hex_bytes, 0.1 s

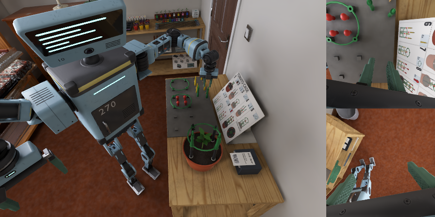R -348 414 153, 2 100 -2, -70 0 -72, 110. L 239 739 911, 0 100 0, 97 0 -24, 26. Base. Camera 973, -6 72 69, 100 9 0

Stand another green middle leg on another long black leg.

800800800800800800000907814884800800800C44800800800
